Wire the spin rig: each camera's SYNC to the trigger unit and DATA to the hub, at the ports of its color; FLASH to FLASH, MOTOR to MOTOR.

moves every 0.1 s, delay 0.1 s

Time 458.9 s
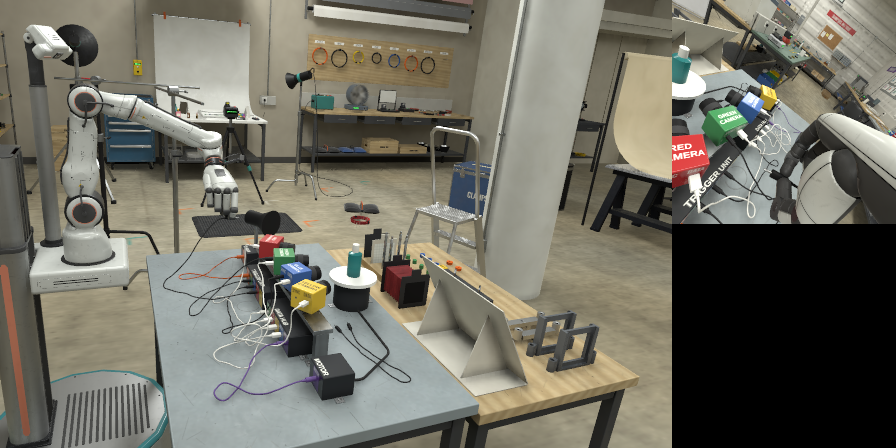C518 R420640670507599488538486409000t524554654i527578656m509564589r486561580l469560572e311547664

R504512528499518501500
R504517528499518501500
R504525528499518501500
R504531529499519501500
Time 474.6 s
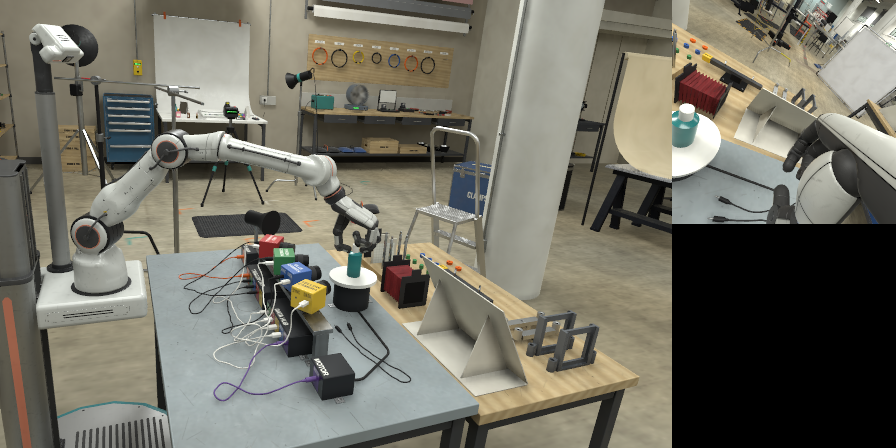C518 R530640606499600502599501517010t524544654i525589657m509562605r486557594l470555585e396572602

R508535491507495503500
R502539496507499503500
R499541499508501503500
R500541499508501504500
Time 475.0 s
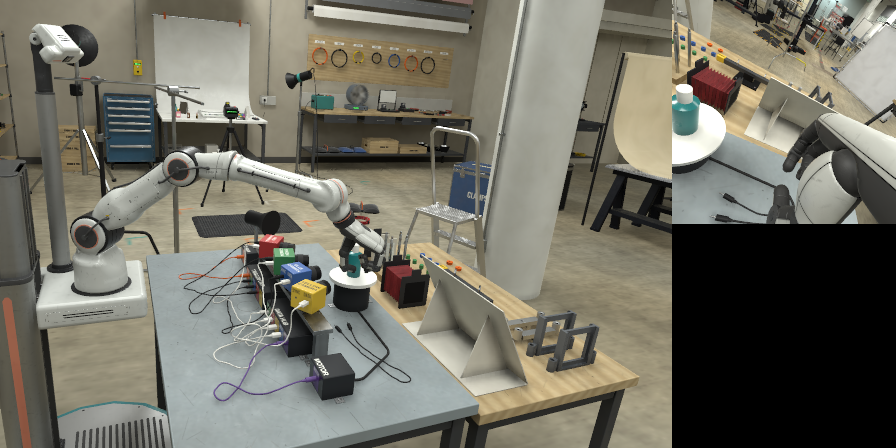C518 R532657604493599513598504521010t524544654i525589657m509562605r486557594l470555585e403580598

R500541499508501504500
R500541499508501503500
R499541498507501503500
R500541498507501504500
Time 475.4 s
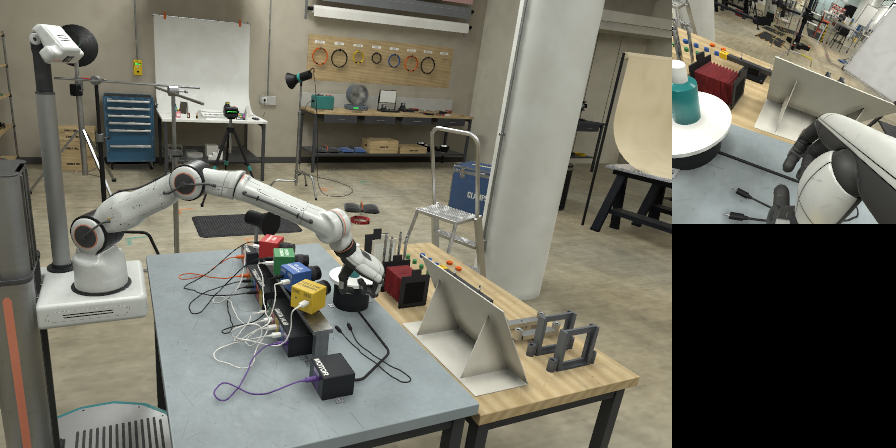C518 R532675603488596524598507521010t524544654i525589657m509562605r486557594l470555585e409590594

R500541499508501504500
R499539499508501503500
R499534498506501502500
R499525499505501502500
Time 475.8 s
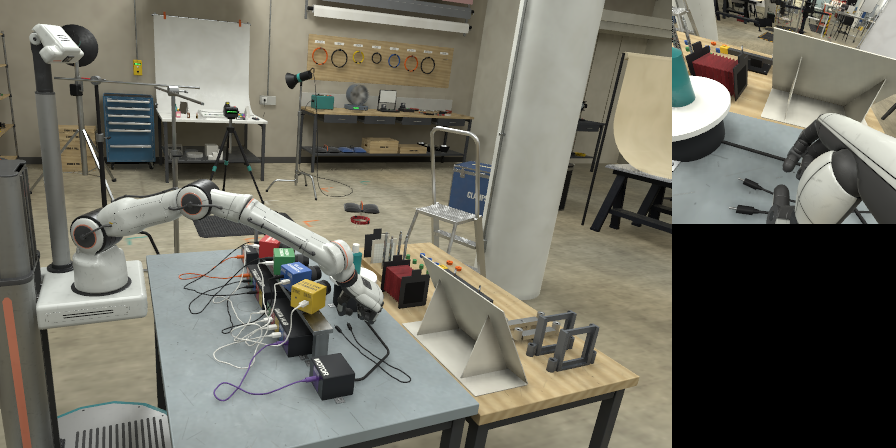C518 R532692603483592534597510521010t524544654i525589657m509562605r486557594l470555585e414603590

R499514500
hold
hold
hold
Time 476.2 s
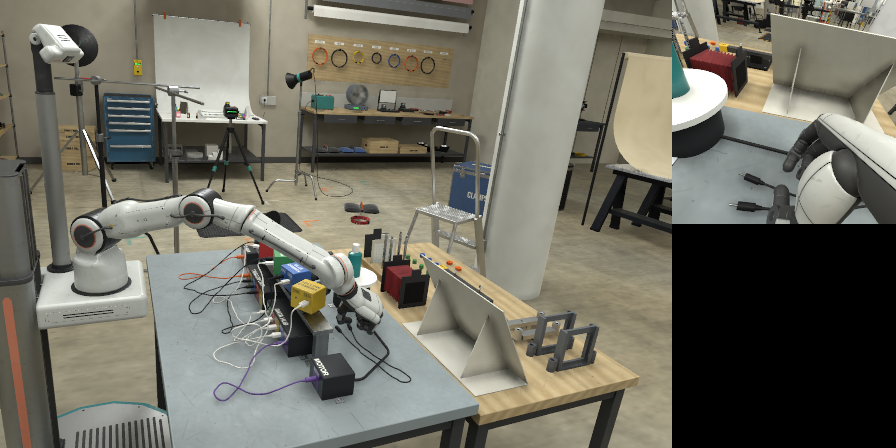C518 R532696604482591537597510521010t524544654i525589657m509562605r486557594l470555585e415606589

hold
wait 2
R498498501
hold
hold
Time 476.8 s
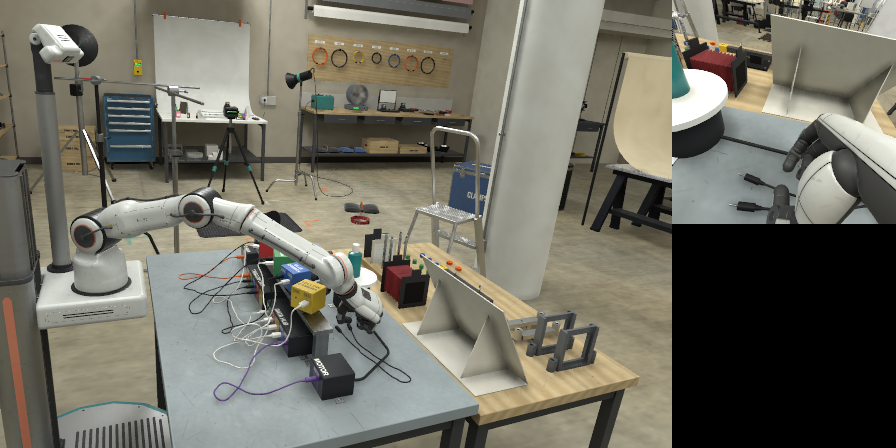C518 R532696604483591537597510521010t524544654i525589657m509562605r486557594l470555585e415605590

R499499500
hold
R498502503t500504500i500495500
R496507509t501506498i501494498m500500499r500500499l500500499
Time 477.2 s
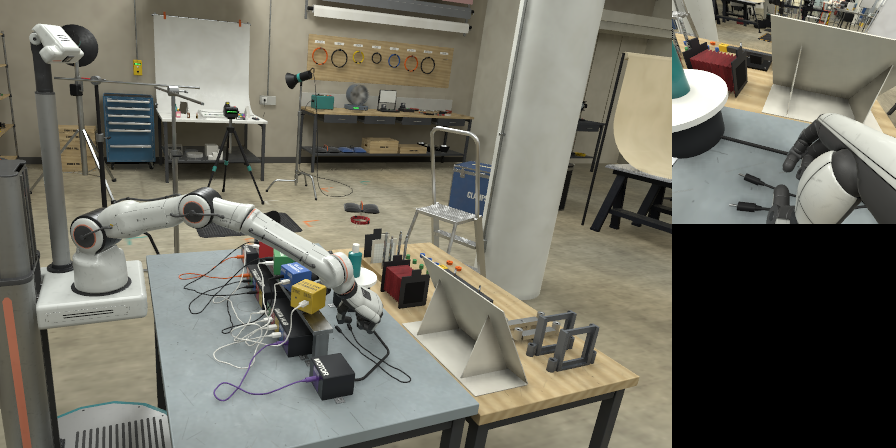C518 R532696604483591537597510521009t524545654i525589657m509562605r486557594l470555585e415605590

R495513514t500501500i500498500m500500501r500500501l500501500
R495516516t501502499i501496498m500501500r500500499l500500499
R496517513t501510496i502489495m500500497r500501497l500501497
R497513507t500498500i500499500m500501500r500500501l500499500
